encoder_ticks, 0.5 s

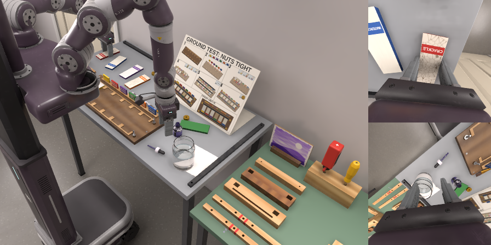R joints 51 37 9 131 0 3 -26, 240 -408 1002, 0 0 -100, 42 91 0, 55. L joints 24 91 11 28 0 49 -26, 549 402 833, -1 0 -100, 5 100 0, 49. Torso joints 859. Base. Camera -353 -1056 1828, 54 50 -68, 70 -72 2
2626,2466,2156,3533,2049,2086,1754,55,2317,3088,2178,2369,2047,2608,1748,49,859,0,0,2048

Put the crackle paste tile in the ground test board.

2626,2466,2156,3533,2048,2087,1755,55,2311,2961,2258,2459,2044,2561,1756,39,859,0,0,2048
